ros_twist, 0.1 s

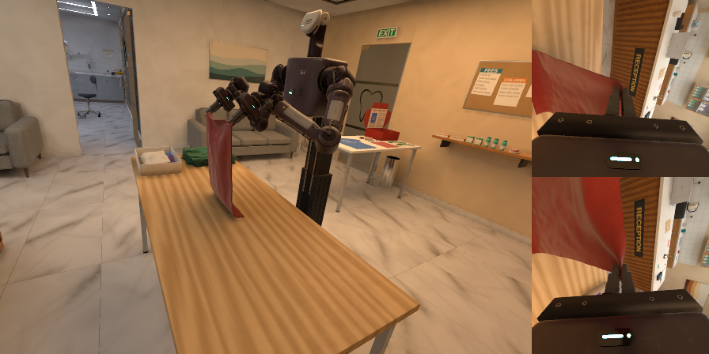R 545 -128 1241, 77 0 -64, 64 0 77, 4. L 544 127 1241, 77 1 -64, 64 0 77, 4. Base. Camera 983 1069 1423, -52 -77 -36, -85 52 11

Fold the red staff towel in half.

right_twist: {linear: {x: -0.003, y: 0.003, z: 0.004}, angular: {x: -0.01, y: 0.02, z: 0.01}}
right_gripper: {position: 0.001}
left_twist: {linear: {x: -0.003, y: 0.004, z: 0.001}, angular: {x: 0.00, y: 0.00, z: 0.00}}
left_gripper: {position: 0.001}
cmd_vel: {linear: {x: 0.000, y: 0.000}, angular: {z: 0.00}}
